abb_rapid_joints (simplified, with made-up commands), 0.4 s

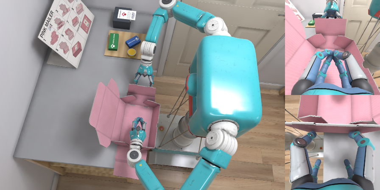R joints 59 54 -69 121 -100 51 -59, 363 -75 928, 2 58 -81, 70 -59 -41, 104, tips 0 -59 123, 59 0 123, 0 58 123, -58 0 123. L joints 35 66 -59 111 -33 39 -139, 362 139 947, -3 -96 -28, -70 -18 69, 1, tips 0 8 123, 8 0 124, 0 -7 124, -9 0 124. Torso joints 481. Base. Camera 365 531 2115, 0 -42 -91, -99 -10 5
T_ROB_R: MoveAbsJ [59.0,53.8,-69.3,121.4,-100.4,51.3,-58.9], v10, fine, tool0;
T_ROB_R: g_MoveTo 103.7;
T_ROB_R: Set_thumb [0.0,-58.9,123.4];
T_ROB_R: Set_index [58.6,0.0,123.2];
T_ROB_R: Set_middle [0.0,58.2,123.4];
T_ROB_R: Set_ring [-58.1,0.0,123.4];
T_ROB_L: MoveAbsJ [34.7,65.6,-58.6,110.6,-33.0,38.8,-138.9], v10, fine, tool0;
T_ROB_L: g_MoveTo 1.4;
T_ROB_L: Set_thumb [0.0,7.7,123.4];
T_ROB_L: Set_index [8.4,0.0,123.9];
T_ROB_L: Set_middle [0.0,-7.0,123.9];
T_ROB_L: Set_ring [-8.5,0.0,123.8];
Set_torso [480.9];
Set_base [0.0,0.0,0.0];

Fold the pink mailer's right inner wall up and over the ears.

T_ROB_R: g_MoveTo 103.9;
T_ROB_R: Set_thumb [0.0,-59.1,123.4];
T_ROB_R: Set_index [59.4,0.0,123.0];
T_ROB_R: Set_middle [0.0,59.2,123.3];
T_ROB_R: Set_ring [-58.5,0.0,123.4];
T_ROB_L: MoveAbsJ [35.1,69.4,-55.1,110.6,-30.2,44.2,-138.3], v100, fine, tool0;
T_ROB_L: g_MoveTo 24.8;
T_ROB_L: Set_thumb [0.0,20.1,123.0];
T_ROB_L: Set_index [20.1,0.0,122.9];
T_ROB_L: Set_middle [0.0,-20.1,122.9];
T_ROB_L: Set_ring [-20.2,0.0,123.0];
